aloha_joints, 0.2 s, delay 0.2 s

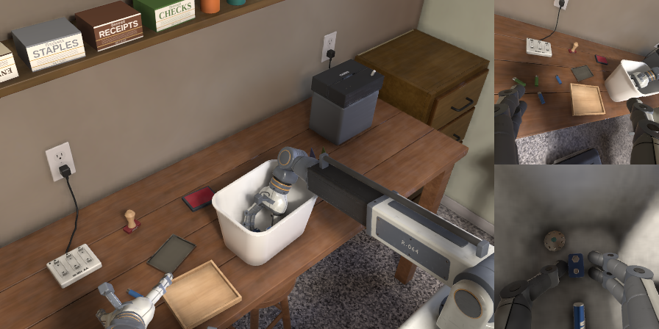R joints 7 79 203 32 -85 -14, 652 -114 36, -2 54 -84, 100 4 0, 26, tips 0 -20 145, 12 22 147, -12 22 147. L joints 43 98 4 53 -84 42, 522 344 281, 67 -46 -58, -27 -88 39, 126, tips 0 75 145, 12 -74 147, -12 -74 147. Torso joints 616. Camera -84 613 1176, 56 -52 -65, -66 -75 2
[0.750, 1.707, 0.004, 0.925, -1.475, 0.740, 1.00, 0.000, 0.075, 0.145, 0.012, -0.074, 0.147, -0.012, -0.074, 0.147, 0.124, 1.372, 0.203, 0.561, -1.489, -0.249, 0.20, 0.000, -0.020, 0.145, 0.012, 0.022, 0.147, -0.012, 0.022, 0.147, 0.616]

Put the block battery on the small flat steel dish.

[0.750, 1.707, 0.004, 0.925, -1.475, 0.740, 1.00, 0.000, 0.075, 0.145, 0.012, -0.074, 0.147, -0.012, -0.074, 0.147, 0.124, 1.373, 0.203, 0.561, -1.489, -0.249, 0.09, 0.000, -0.013, 0.145, 0.012, 0.015, 0.147, -0.012, 0.015, 0.147, 0.616]
